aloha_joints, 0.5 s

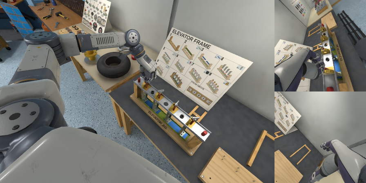R joints 117 89 -67 107 -86 102 -161, 391 -469 557, 0 0 -100, 100 0 0, 96, tips 15 -12 123, 21 106 124, 4 106 125, -13 107 122, -28 104 102. L joints 79 61 -87 94 116 -63 -63, 519 253 225, 0 1 -100, -8 100 1, 0, tips 15 -41 123, 24 -58 125, 6 -54 123, -10 -41 58, -21 -39 53. Torso joints 856. Base. Camera 112 42 700, 51 34 -79, 56 -83 0
[1.371, 1.065, -1.522, 1.636, 2.027, -1.097, -1.092, 0.00, 0.015, -0.041, 0.123, 0.024, -0.058, 0.125, 0.006, -0.054, 0.123, -0.010, -0.041, 0.058, -0.021, -0.039, 0.053, 2.045, 1.555, -1.175, 1.872, -1.507, 1.787, -2.818, 1.00, 0.015, -0.012, 0.123, 0.021, 0.106, 0.124, 0.004, 0.106, 0.125, -0.013, 0.107, 0.122, -0.028, 0.104, 0.102, 0.856, 0.000, 0.000, 0.000]

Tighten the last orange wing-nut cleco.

[1.404, 0.748, -1.522, 1.277, 2.053, -1.751, -1.992, 0.00, 0.016, -0.050, 0.120, 0.022, -0.050, 0.122, 0.006, -0.049, 0.121, -0.011, -0.042, 0.056, -0.021, -0.041, 0.051, 2.046, 1.555, -1.175, 1.871, -1.506, 1.787, -2.818, 1.00, 0.015, -0.012, 0.123, 0.021, 0.106, 0.124, 0.004, 0.106, 0.125, -0.013, 0.107, 0.122, -0.028, 0.104, 0.102, 0.856, 0.000, 0.000, 0.000]
